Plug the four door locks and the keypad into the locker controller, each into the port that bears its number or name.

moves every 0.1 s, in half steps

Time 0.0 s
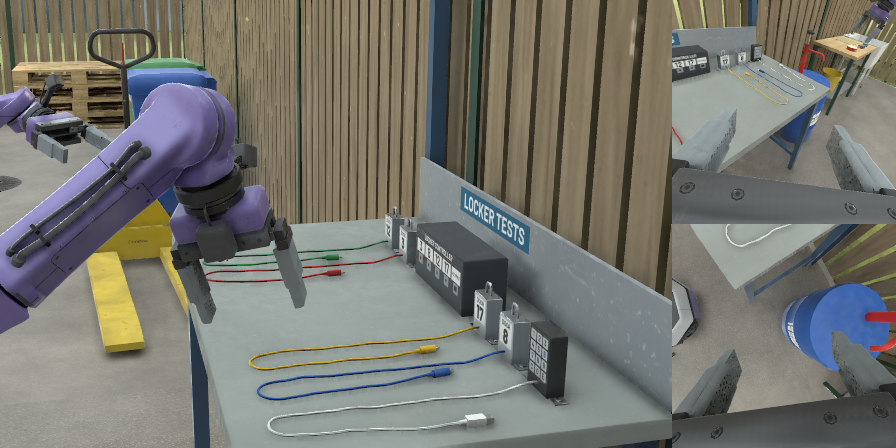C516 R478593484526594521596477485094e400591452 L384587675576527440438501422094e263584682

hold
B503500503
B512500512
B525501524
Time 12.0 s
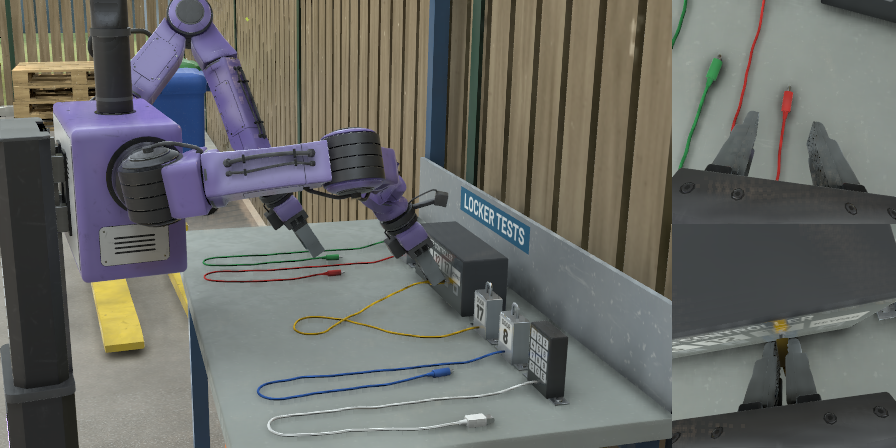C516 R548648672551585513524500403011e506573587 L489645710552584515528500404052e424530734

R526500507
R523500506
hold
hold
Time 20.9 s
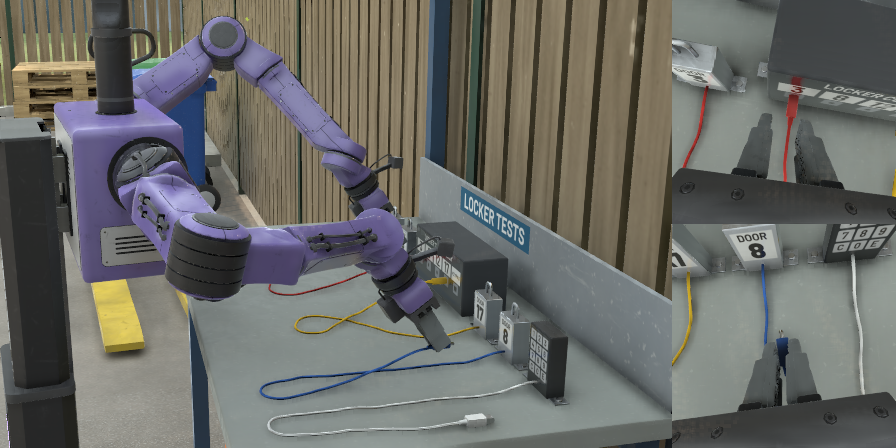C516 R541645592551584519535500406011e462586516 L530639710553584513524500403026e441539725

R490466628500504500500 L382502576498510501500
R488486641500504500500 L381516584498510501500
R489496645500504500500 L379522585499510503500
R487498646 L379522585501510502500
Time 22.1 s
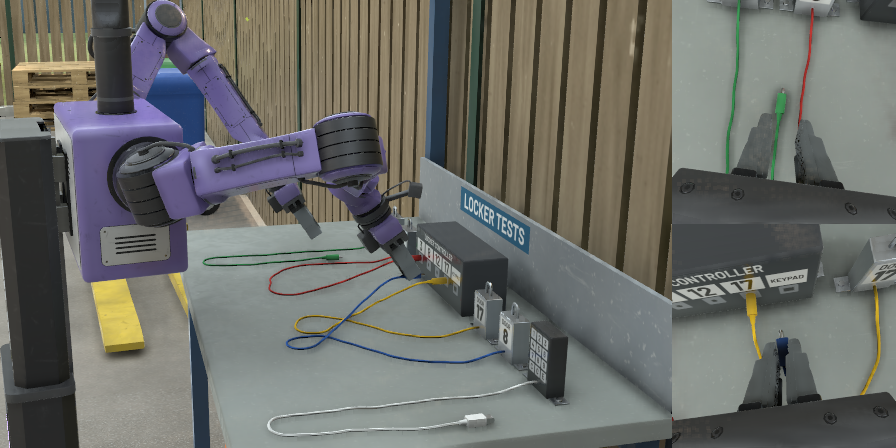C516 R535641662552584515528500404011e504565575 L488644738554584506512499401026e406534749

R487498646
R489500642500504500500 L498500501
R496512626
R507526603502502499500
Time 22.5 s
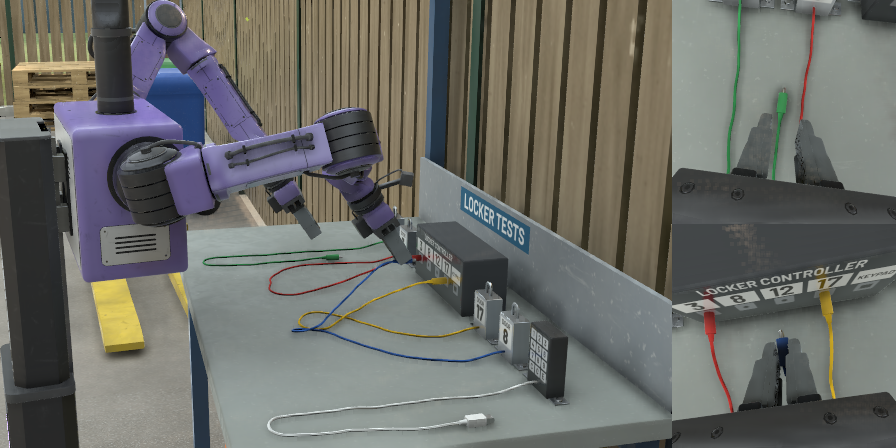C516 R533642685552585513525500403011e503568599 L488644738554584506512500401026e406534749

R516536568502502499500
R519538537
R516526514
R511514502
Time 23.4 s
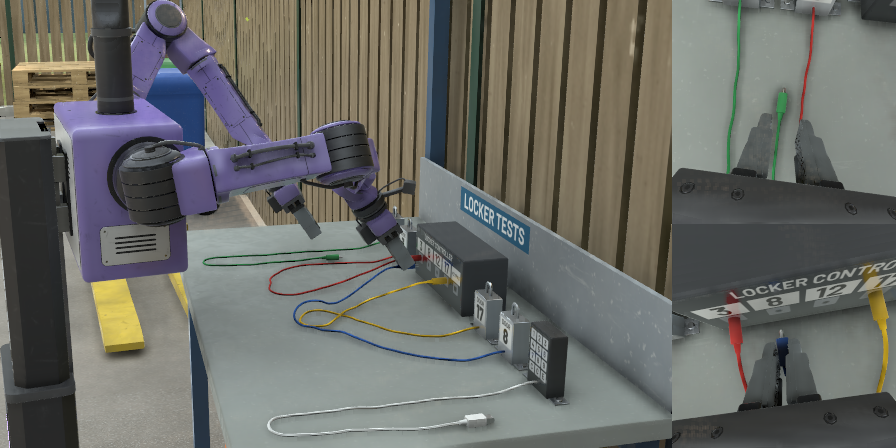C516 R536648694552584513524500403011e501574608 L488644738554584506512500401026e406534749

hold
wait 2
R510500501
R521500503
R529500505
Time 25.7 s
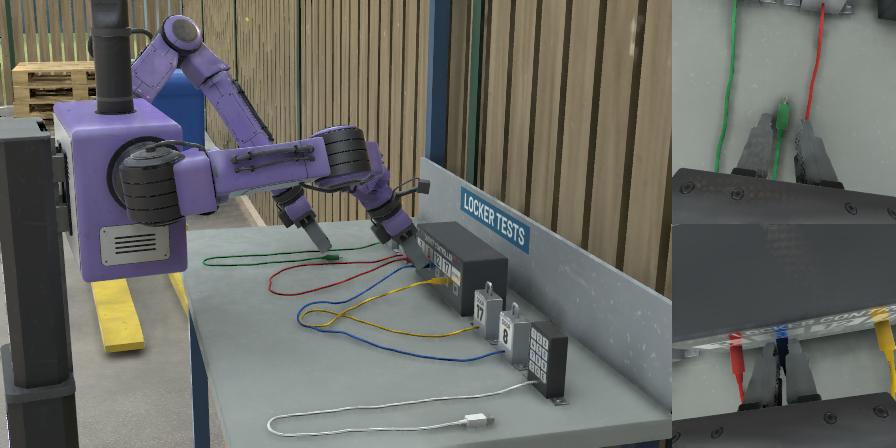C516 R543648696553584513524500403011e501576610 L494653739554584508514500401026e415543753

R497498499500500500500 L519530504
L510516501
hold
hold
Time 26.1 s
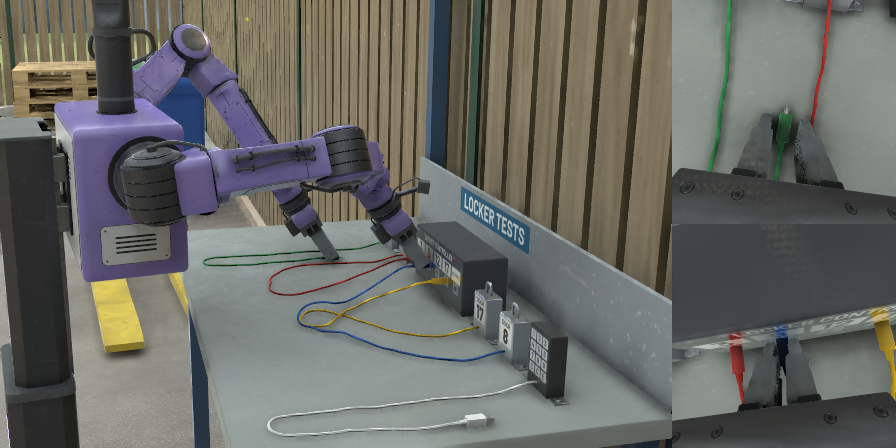C516 R543648696553584513524500403011e501576610 L497658740554584508515500401026e418547754

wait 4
L499498498
hold
hold
R497500499500500500518 L497498499500500500474
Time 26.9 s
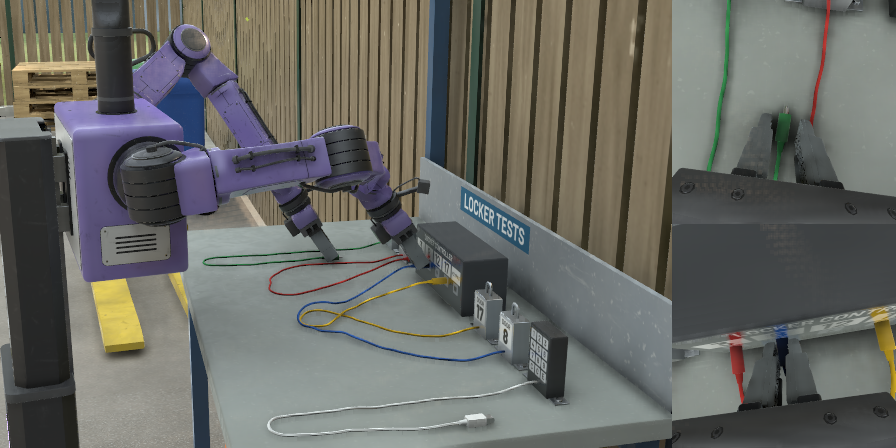C516 R543648696553584513524500403011e501576610 L497658740554584508515500401026e417547754

hold
hold
hold
R496494498 L500496500
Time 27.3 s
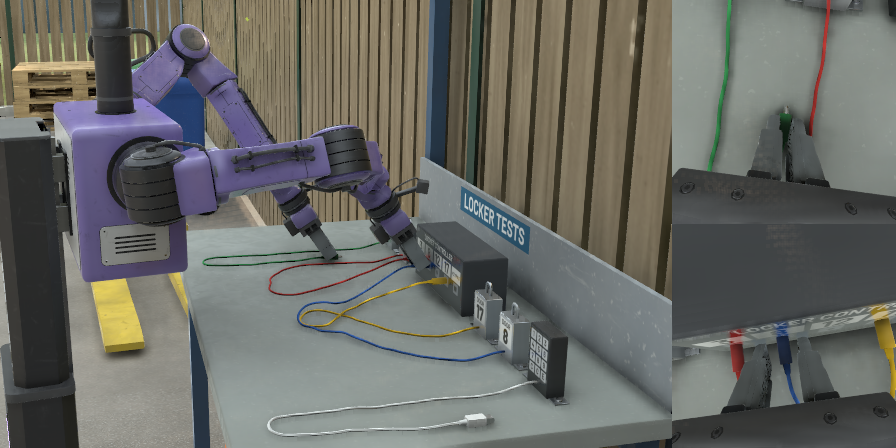C516 R543648696553584513524500403029e501576610 L497657740554584508515500401011e417547754

R491482497 L500486500500498500500
R477462486 L501466497
R462440467 L502442496
R462436437 L511424481500498500500
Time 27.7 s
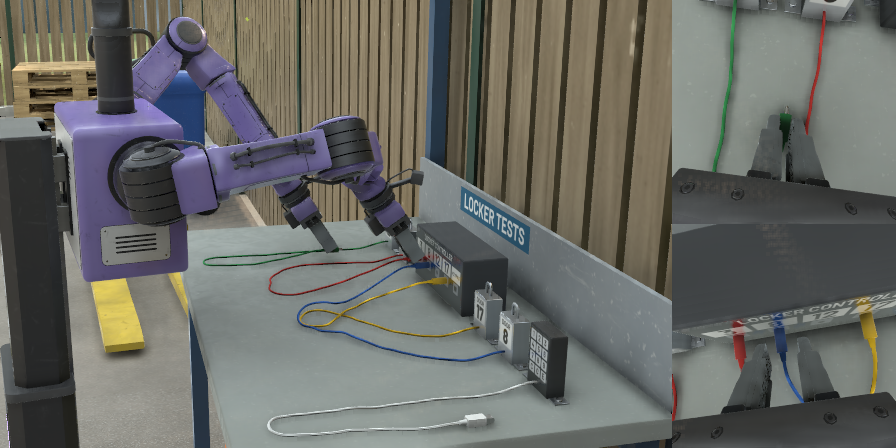C516 R540643694553584513524500403029e502572607 L497653740554584508515500401011e416543752

R472454401500502500500 L524420460
R487478373 L540434436501496502500e532438417
R499496358499504503500 L554458418e552462421
R504504355499504503500 L562480405500496500500e563484431
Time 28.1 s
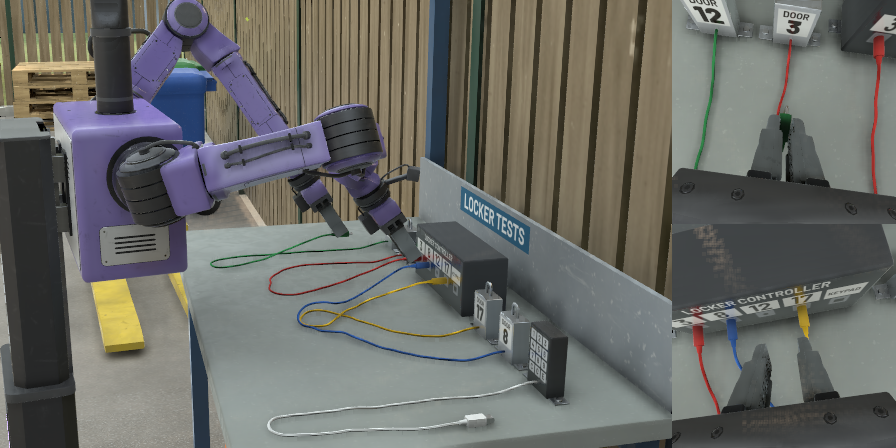C516 R537637673553584513523500403029e504565590 L504641729553584509517500401011e420532740

R504508355499504503500 L562494401500496500500e567500438
R502508356499504503500 L562498401499496498500e565508439
R502508356498504501500 L562498401499496498500
R504508355498504501500 L563498398
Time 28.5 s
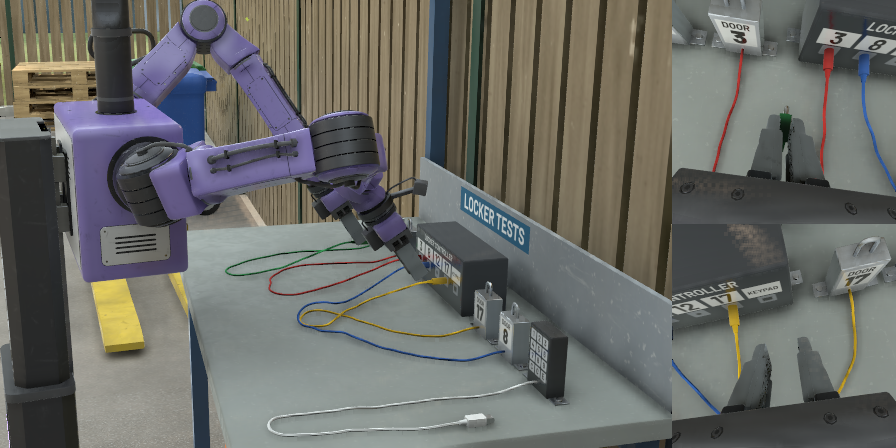C516 R538638650553584512521500402029e502564567 L515641713553584511520500402011e431533730

R506510354498504501500 L564498397500496500500
R506510354499504503500 L564500399
R504508355499504503500 L564500399500496500500
R504508355498504501500 L563500402
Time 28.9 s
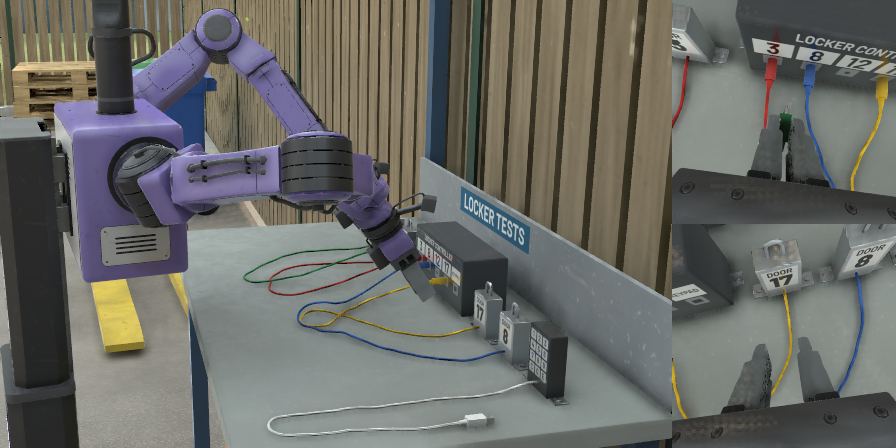C516 R539640626552585511520501402029e494566545 L526641696552584512522500402011e441537720

R502508356498504501500 L561502406499496498500e547534436
R502510356498504501500 L557512418
R504508355498504501500 L553526438
R504510355498504501500 L545536459499498498500
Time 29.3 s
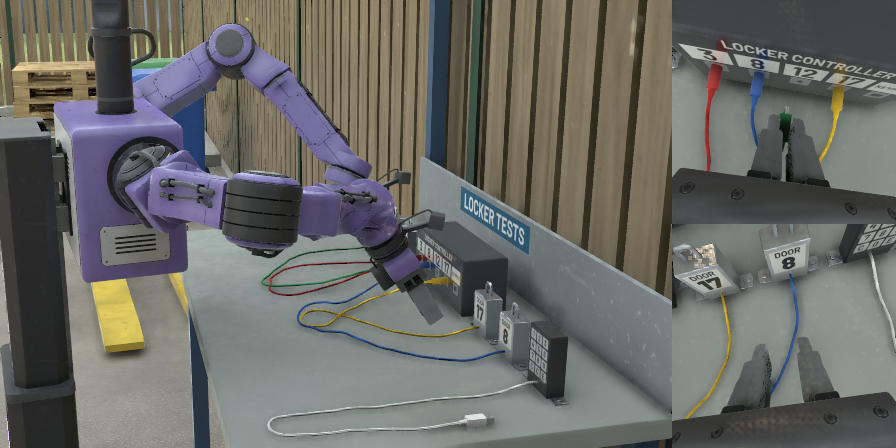C516 R540641602552585510518500402029e477575525 L535644683553584513523500403011e449543710

R505508356498504501500 L533536481
R505510356498504501500 L518526495
R504508355498506501500 L508514502
R503508353e385568477
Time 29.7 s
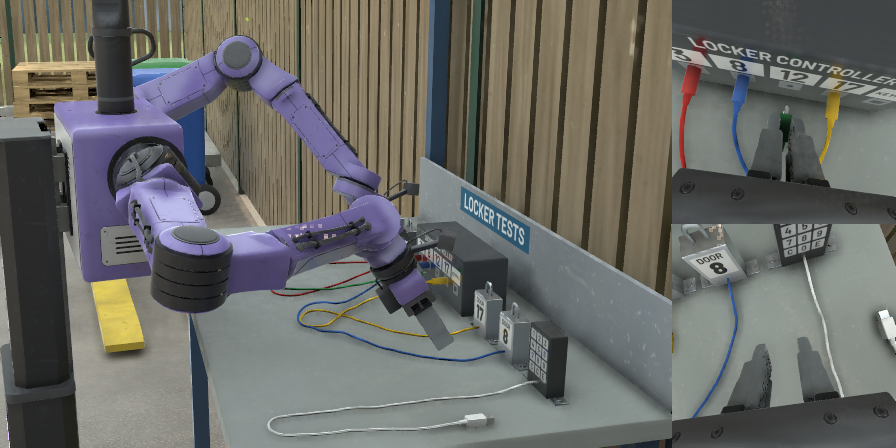C516 R541642579552585508516500401029e456591514 L538648682553584513524500403011e453549708

R503510353
R504510355498504501500
R504508362
R502506382498504501500
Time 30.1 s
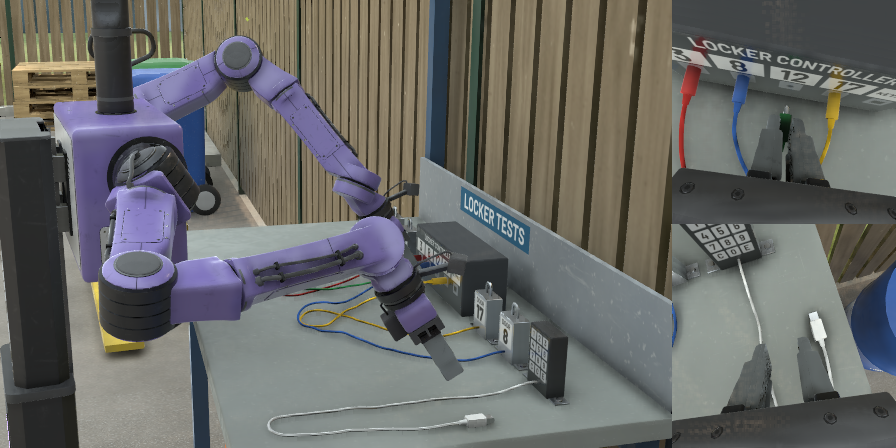C516 R542644555552585507514500401029e440599513 L539648682553584513524500403011e453549708

R502504411500504500500
R502502444
R500502471
hold
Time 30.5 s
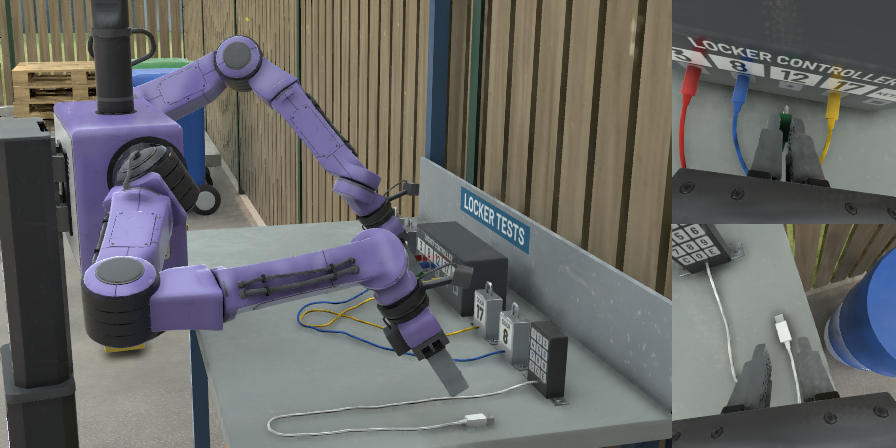C516 R542644546552585507513500401029e435601513 L539648682553584513524500403011e453549708

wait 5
L501500502
hold
hold
hold
L510500501
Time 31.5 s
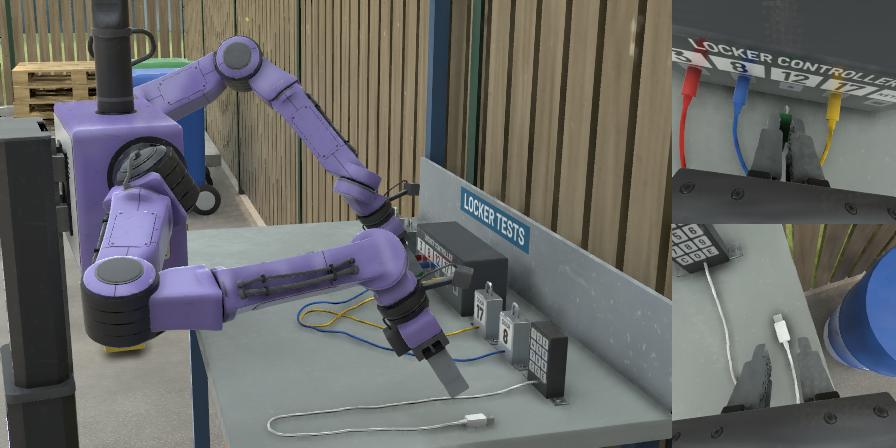C516 R542644546552585507512500401029e435601513 L539648682553584513524500403011e453549708

L521500503
L529500505
R499500503 L533502507
L533500507501500497500
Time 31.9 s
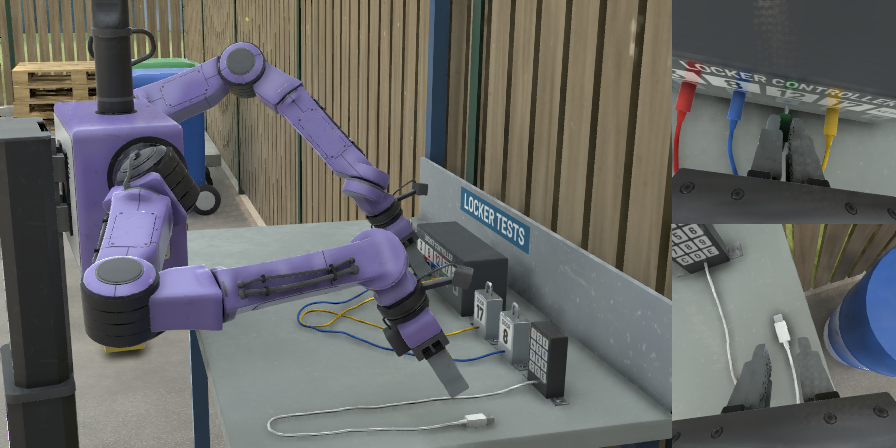C516 R542644546552585507512500401029e435601513 L543648683553584513524500403011e454552708

L531500508
L528498506501500494500
L528498506
L526498507
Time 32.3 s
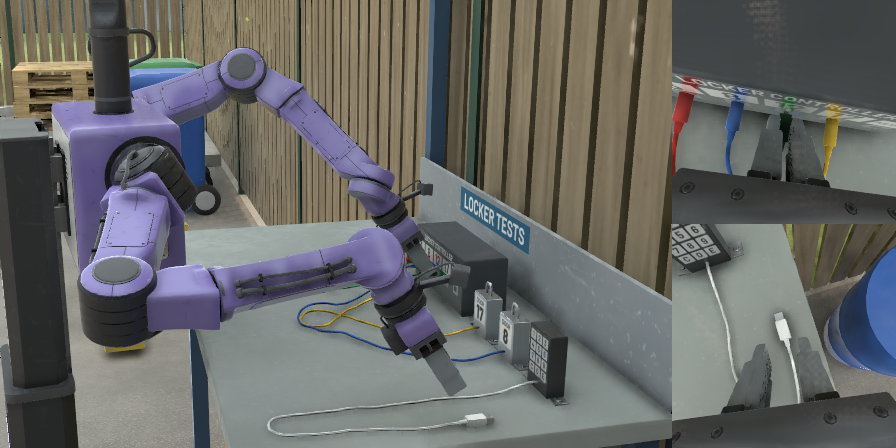C516 R541644546552585507512500401029e435601513 L546648684553584513525500403011e455555708

hold
R504502500
hold
hold
L519498504
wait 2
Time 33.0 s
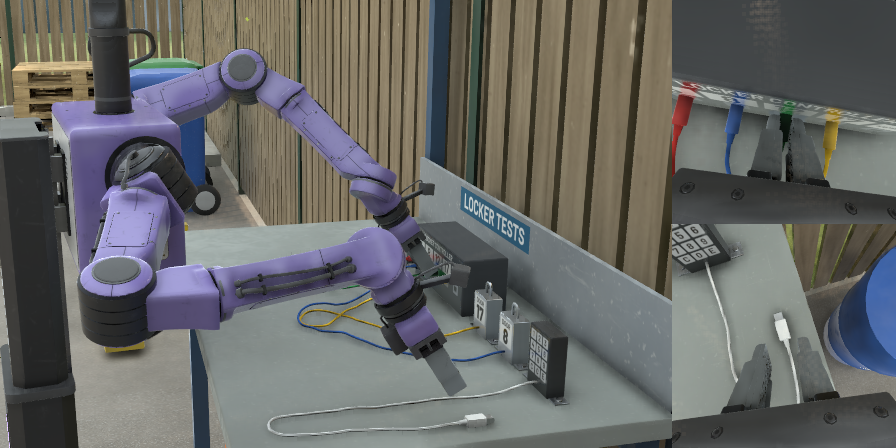C516 R541644546552585507512500401029e435601513 L546648684553584513525500403011e456556708

R508510502498496501500 L517498504
R514520503498492501500
R522538505500484500500 L513498501
R529552505500478500500 L508498502501500497500
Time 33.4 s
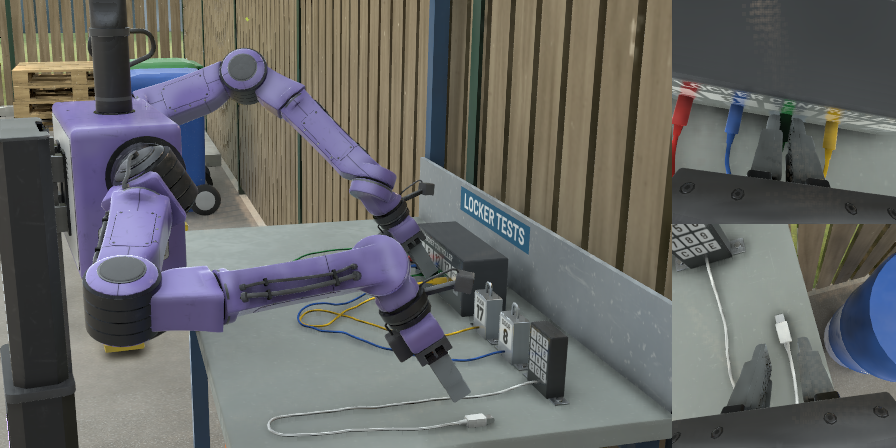C516 R543647546551585509518500402029e436601513 L546648684553584513525500403011e456555708

R533560507501480502500 L504498500
R533558507500486500500 L500498500500500500500
R526546507 L499498498
R517532504 L497498499
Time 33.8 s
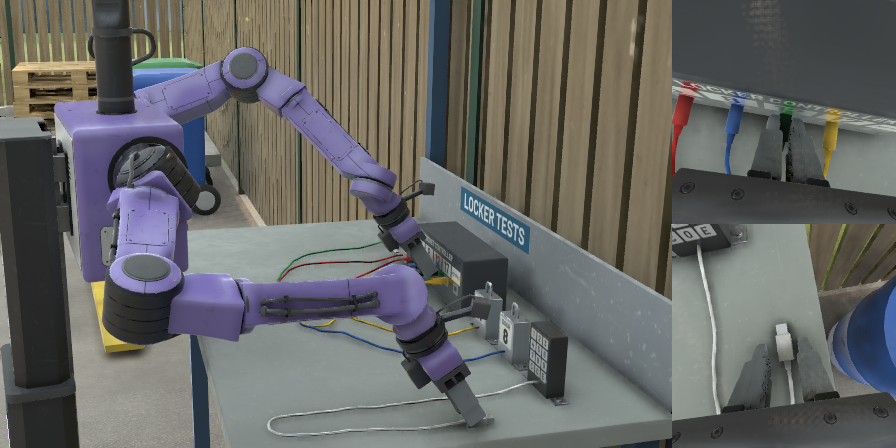C516 R549656548550585513526500403029e442600513 L546648684553584514525500403011e455554708

R509516503
R504508500500500500500
R500502500
hold
hold
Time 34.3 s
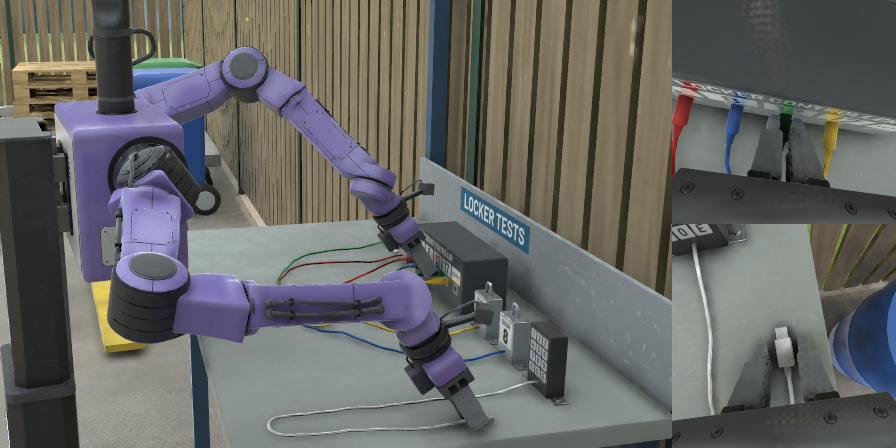C516 R550658548550585513526500403029e443600513 L546648684553584513525500403011e455554708

hold
R498498501500500500471 L497498499500500500521
hold
hold
R500500500
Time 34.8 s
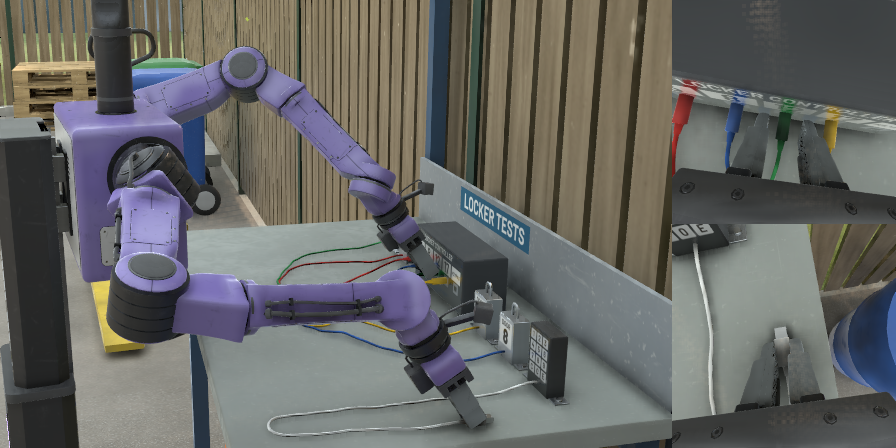C516 R549658548550585513526500403015e443600513 L546648684553584513525500403032e455554708

R500498500 L498500501
R500486500 L492488498
R500470504 L482472497
R498444523 L462444503e469442511
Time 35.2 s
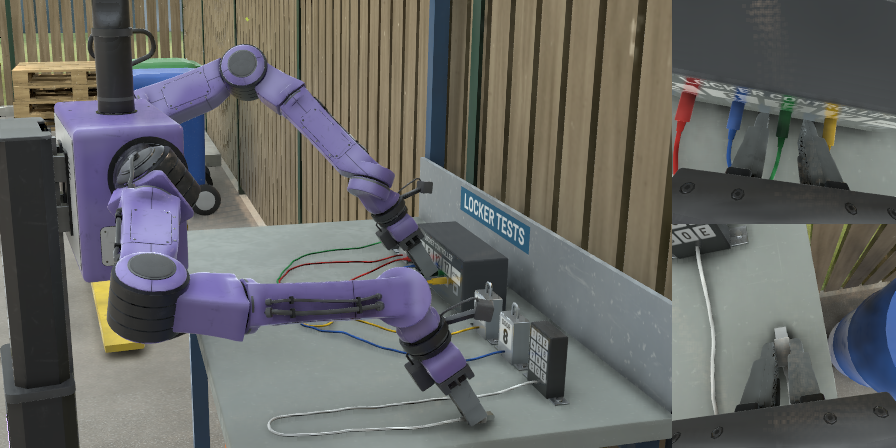C516 R549656548550586513526500403014e443600513 L545647684553584513525500403032e454552708

R496428545 L443420518e450420525
R494436583 L430414547e434410545
R492458612 L427418575e424416566
R490480632 L429430596e420430575
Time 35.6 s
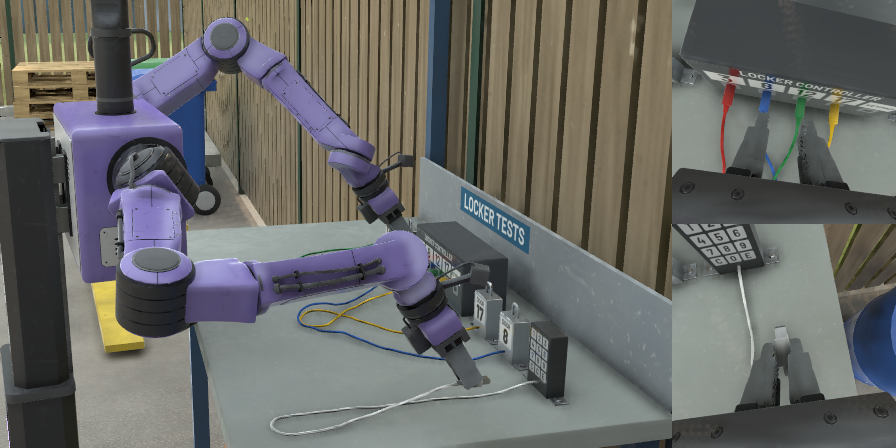C516 R549646559550586513526500403014e447597513 L535633689554583514525500403032e445539714

R490492640 L435440599e418446576
R489498642 L447456584499500503500e431462563
R488500641 L462468560
R490502640 L478482533
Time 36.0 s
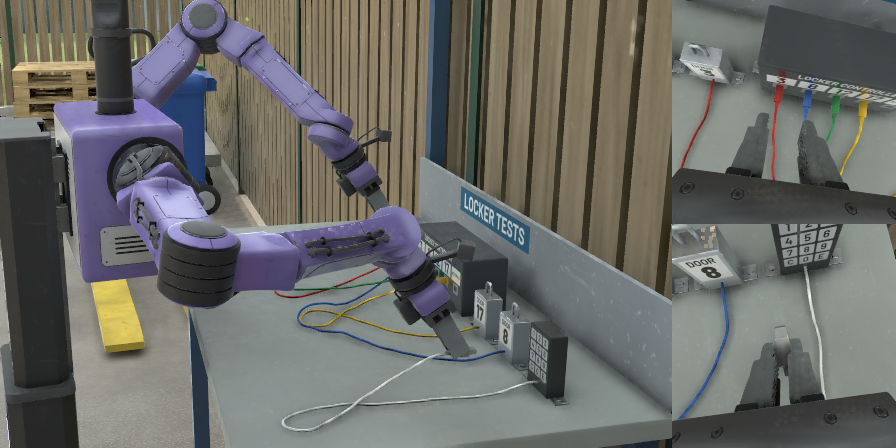C516 R547645582550585513526499403014e461588516 L525625703553584513524500403032e433531725

R490502640 L491492515
R490502640503502501500 L497498507
R488502641
R489500642
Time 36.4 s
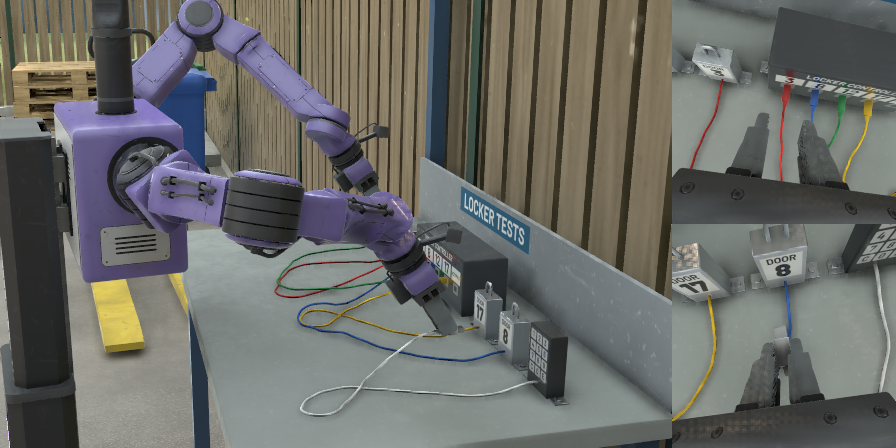C516 R545645605550585513525500403014e480574527 L524624705553584513525500403032e431531727

R488500643e596450612
R489500642500500500500e587464620
R488502643
R489502642
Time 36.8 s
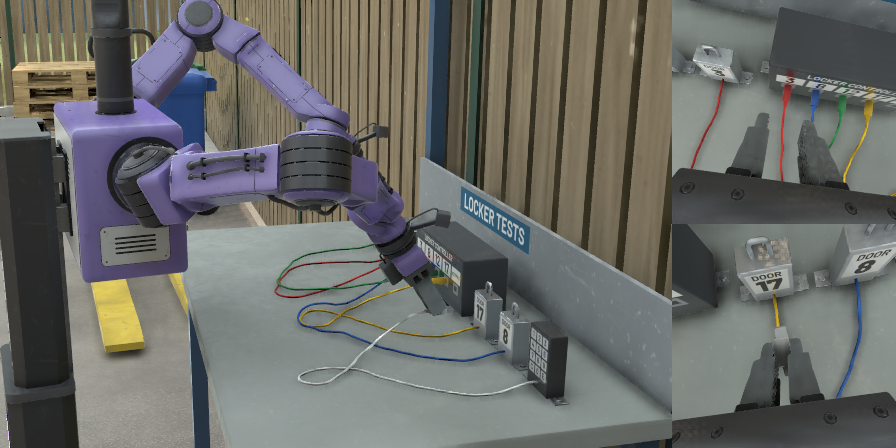C516 R543646628550586512524499403014e495566547 L524624706553584513525500403032e431531727

R488500641
R492502636
R497504621
R508510590
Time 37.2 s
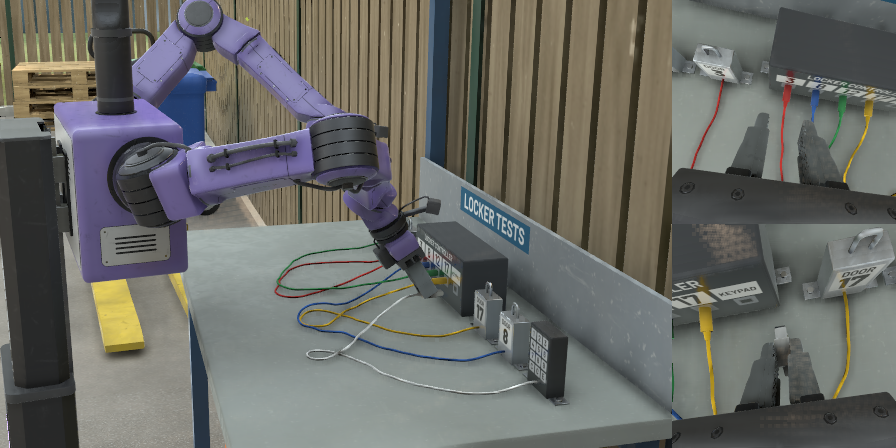C516 R542646651550586512524499403014e503565568 L524624706553584513525500403032e431531727

R517512556
R518510524
R512506507
hold
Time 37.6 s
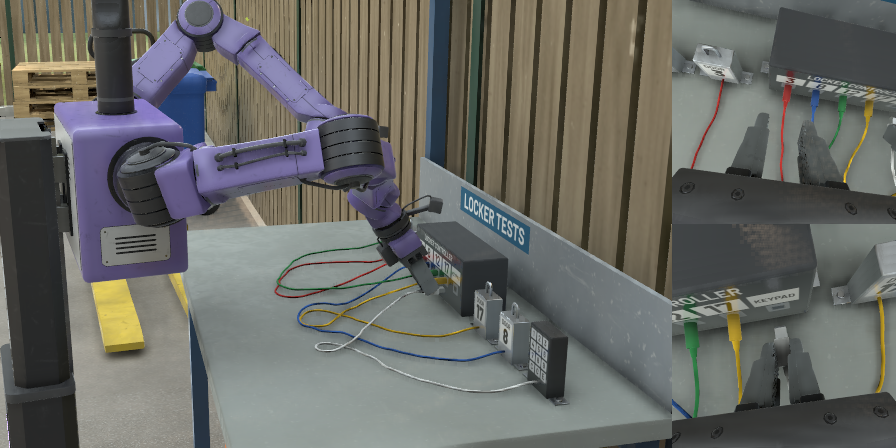C516 R544648658550586513525500403014e504566575 L524624706553584513525500403032e431531727

hold
hold
R511500502 L500500500
R522500505500502500500
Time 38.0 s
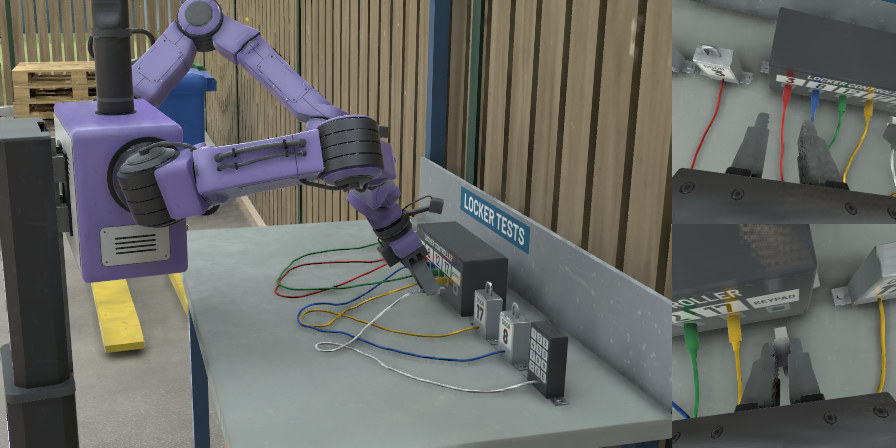C516 R545648658550585513525500403014e504567576 L524624706553584513525500403032e431531727

R531500508
R534500509
R533500510501500497500
R531500508
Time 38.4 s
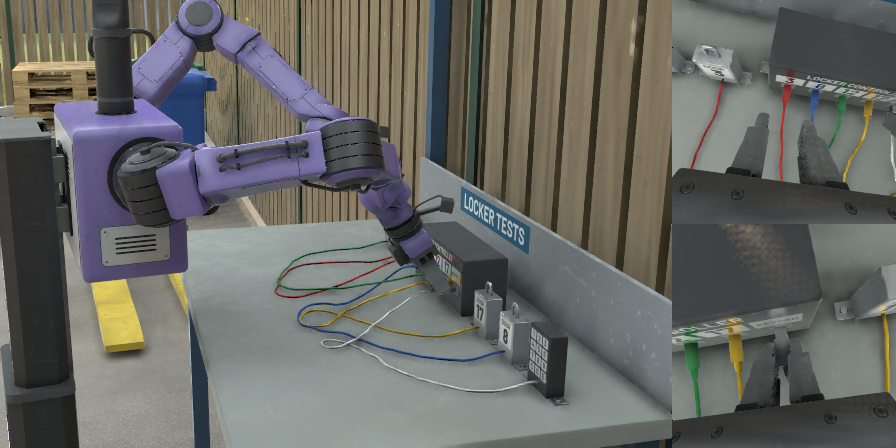C516 R550648659551585512523500403014e505568578 L524624705553584513525500403032e431531727

R529500508502498496500
R531500508
hold
R526500507501500494500
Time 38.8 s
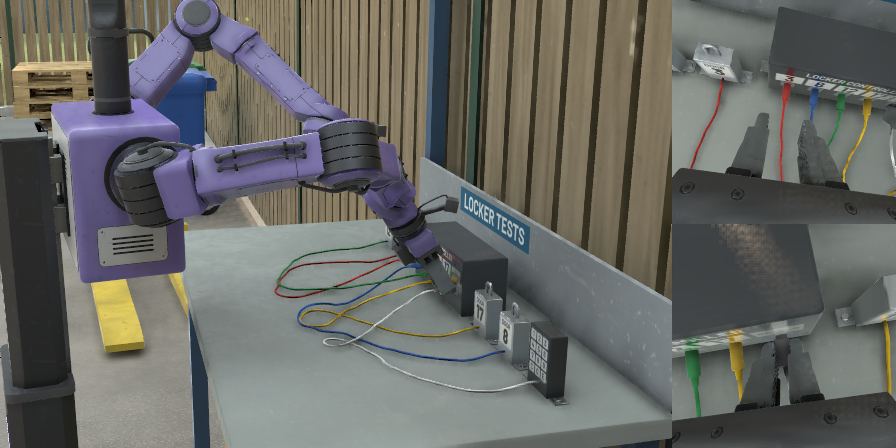C516 R551648660550586512524500403014e505569579 L523623705553584513525500403032e431531727

hold
hold
hold
R512500504
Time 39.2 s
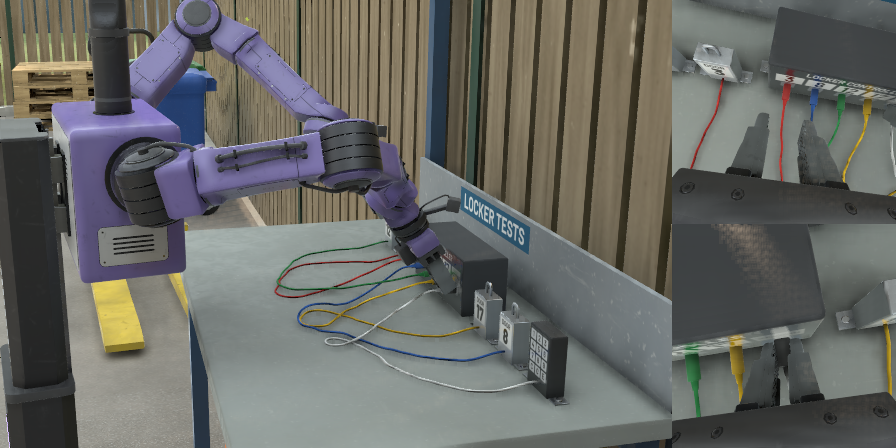C516 R552648660550585512524500403014e505569579 L523624705553584513525500403032e431531727

R507500503501500497500
R501500502
R498500501500500500500
hold
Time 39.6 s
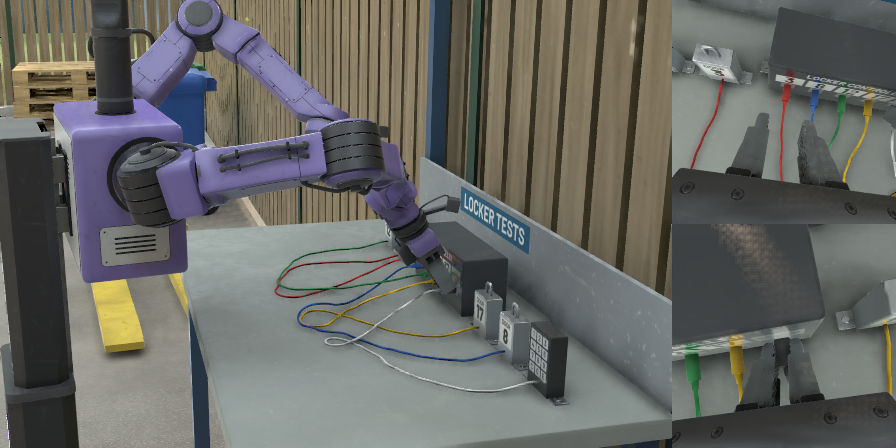C516 R552648660551585512524500403014e505568579 L524624705553584513525500403032e431531727

R497500502
hold
hold
R498500501500500500517
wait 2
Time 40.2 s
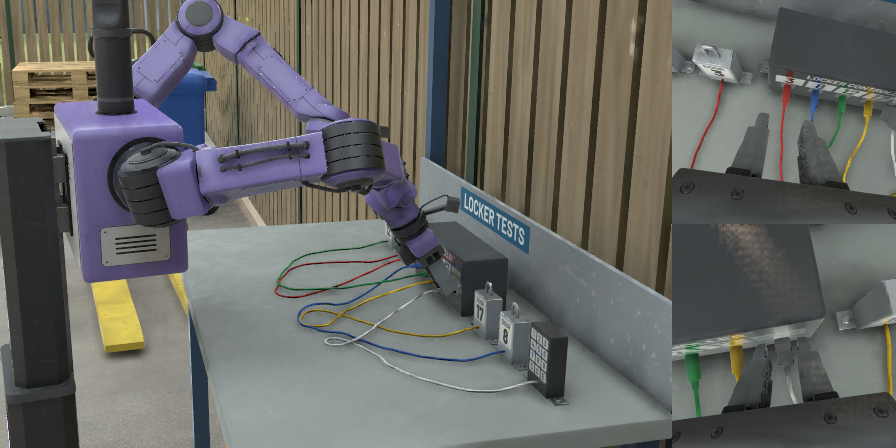C516 R552648660551585512524500403031e505568579 L524624706553584513525500403032e431531727

hold
R497498499
R492486498
R482470495
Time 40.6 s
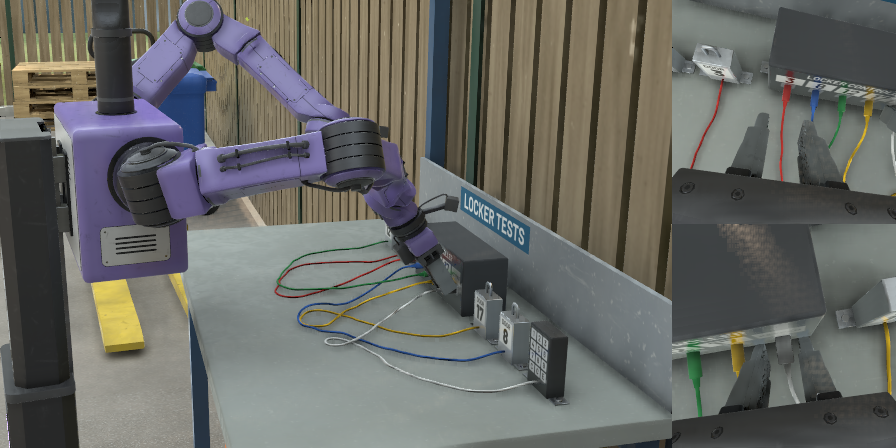C516 R551647660551585512524500403031e505568578 L524624706553584513525500403032e431531727

R466442491
R450418489
R439400487
R438396485
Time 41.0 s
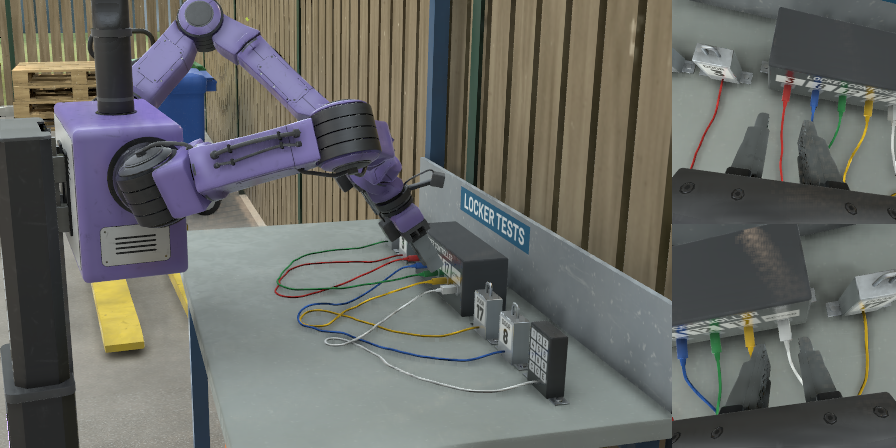C516 R544634658551585512524500403031e503561574 L524624706553584513525500403032e431531727

R448414486
R463436491
R478466495
hold
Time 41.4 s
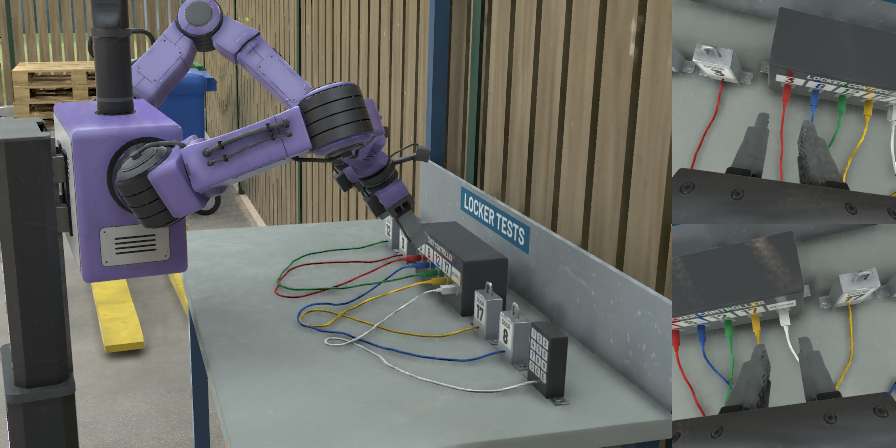C516 R537624656551585512524500403031e500554570 L524624705553584513525500403032e431531727

R497496499
hold
hold
hold
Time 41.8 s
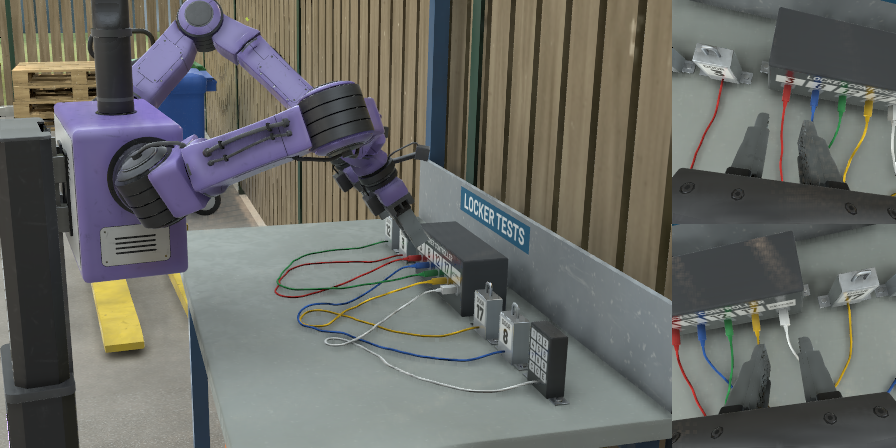C516 R537624656551585512524500403031e499554570 L524624706553584513525500403032e431531727

hold
hold
hold
hold
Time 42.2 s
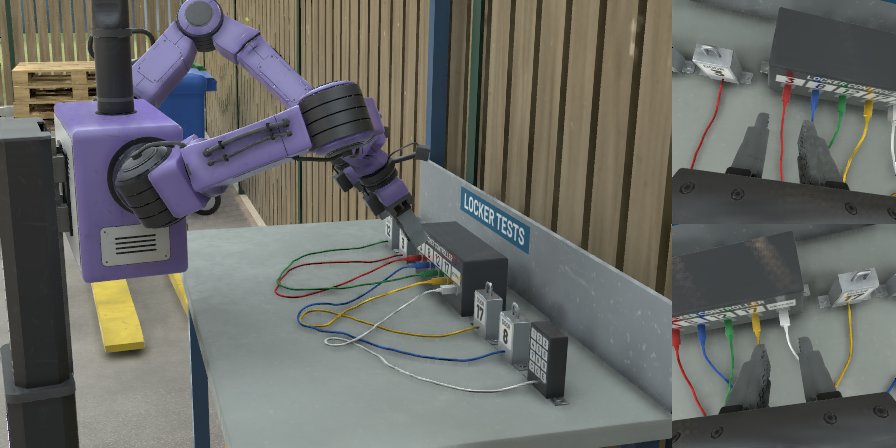C516 R537624656551585512524500403031e499554570 L524624706553584513525500403032e431531727

done
